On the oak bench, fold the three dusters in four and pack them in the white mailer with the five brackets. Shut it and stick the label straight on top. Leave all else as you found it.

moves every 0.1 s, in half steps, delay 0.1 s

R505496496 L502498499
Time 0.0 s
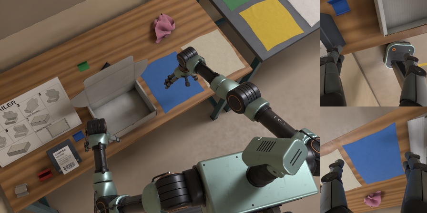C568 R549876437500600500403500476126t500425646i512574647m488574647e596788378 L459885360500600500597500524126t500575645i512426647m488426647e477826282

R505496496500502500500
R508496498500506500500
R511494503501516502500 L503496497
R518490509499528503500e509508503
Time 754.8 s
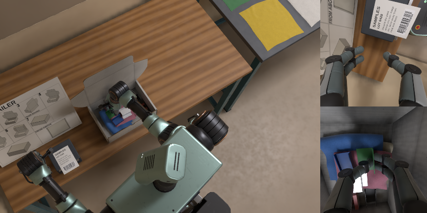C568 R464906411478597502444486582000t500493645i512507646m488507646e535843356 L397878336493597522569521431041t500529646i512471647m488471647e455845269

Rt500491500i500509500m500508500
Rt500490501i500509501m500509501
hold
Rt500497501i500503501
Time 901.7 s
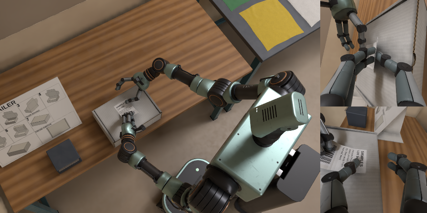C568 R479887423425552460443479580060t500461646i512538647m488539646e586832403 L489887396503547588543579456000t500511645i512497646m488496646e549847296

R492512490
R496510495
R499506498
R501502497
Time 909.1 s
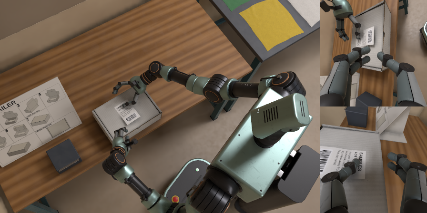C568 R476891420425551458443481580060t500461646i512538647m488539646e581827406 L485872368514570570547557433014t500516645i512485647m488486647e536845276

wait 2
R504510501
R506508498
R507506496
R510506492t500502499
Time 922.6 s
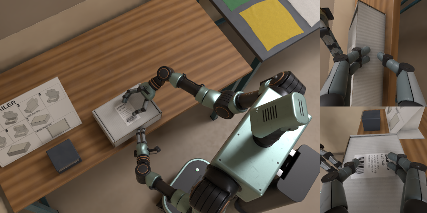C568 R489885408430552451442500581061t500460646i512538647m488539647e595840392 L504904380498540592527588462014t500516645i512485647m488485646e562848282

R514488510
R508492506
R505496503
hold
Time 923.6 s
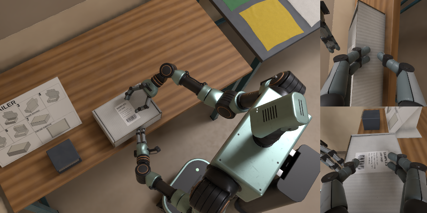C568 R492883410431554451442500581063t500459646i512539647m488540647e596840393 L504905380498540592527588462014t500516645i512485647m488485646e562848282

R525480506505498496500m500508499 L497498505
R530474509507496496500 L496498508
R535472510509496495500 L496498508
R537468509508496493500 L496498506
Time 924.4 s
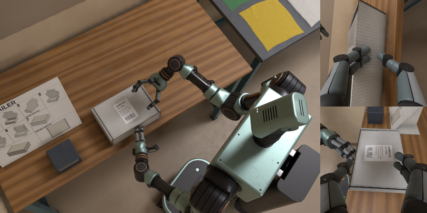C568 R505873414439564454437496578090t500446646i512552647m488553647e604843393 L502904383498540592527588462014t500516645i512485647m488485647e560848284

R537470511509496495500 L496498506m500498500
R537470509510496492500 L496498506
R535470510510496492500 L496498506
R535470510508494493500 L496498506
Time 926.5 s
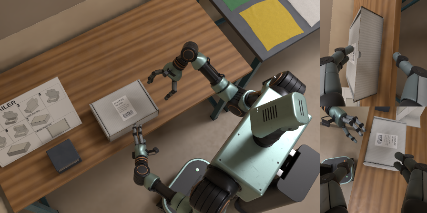C568 R521859419449577461431491572090t500446646i512552647m488553647e610844397 L502899376498545589531585458092t500553646i512449647m488438644e562847278

L489450459480492483500
L486448463480492483500m500503501
L482446466480490483500
L483448468480490485500m500501500
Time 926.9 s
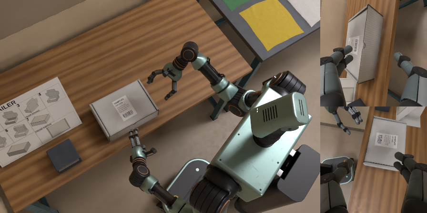C568 R521860419449577461431491572090t500446646i512552647m488553647e610844397 L499889367498558581543574448091t500554646i512447647m488446647e562846271

L484452471480490485500
L486452471479490486500
L485452473479490486500
L486452475479490486500
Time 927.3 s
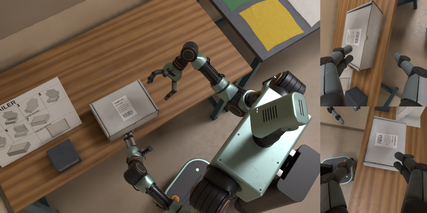C568 R521860419449577461431491572090t500446646i512552647m488553647e610844397 L495878360499571570556559441091t500554646i512447647m488447647e555846266

L484454476480490485500
L482454477480490485500
L482456478480490485500
L486460483481492487500
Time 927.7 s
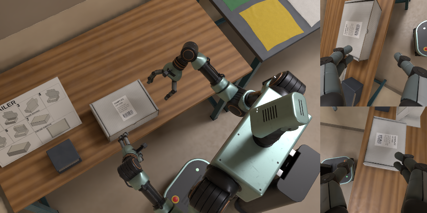C568 R521860419449577461431491572090t500446646i512552647m488553647e610844397 L492870355502580561565545439091t500554646i512447647m488447647e547845266

L490468489484494490500
L493480492489496493500
L496488495
L499494498497498499500
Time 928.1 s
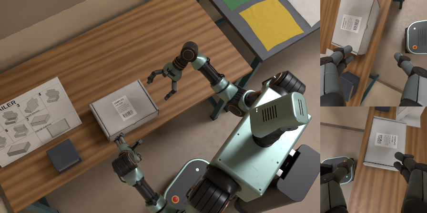C568 R521860419449577461431491572090t500446646i512552647m488553647e610844397 L490865353505585553570535437091t500554646i512447647m488447647e539845269

hold
L502498499
hold
hold
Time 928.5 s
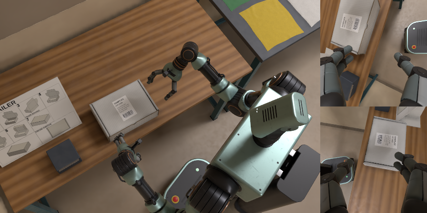C568 R521860419449577461431491572090t500446646i512552647m488553647e610844397 L489865353505585552570534438091t500554646i512447647m488447647e538845270

hold
hold
hold
hold
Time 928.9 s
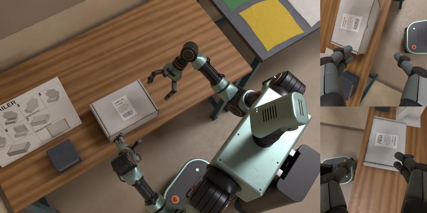C568 R521860419449577461431491572090t500446646i512552647m488553647e610844397 L489865353505585552570534438091t500554646i512447647m488447647e538845270

hold
hold
hold
hold
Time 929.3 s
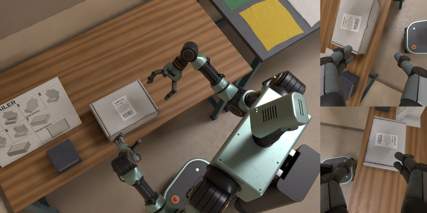C568 R521860419449577461431491572090t500446646i512552647m488553647e610844397 L489865353505585552570534438091t500554646i512447647m488447647e538845270

done
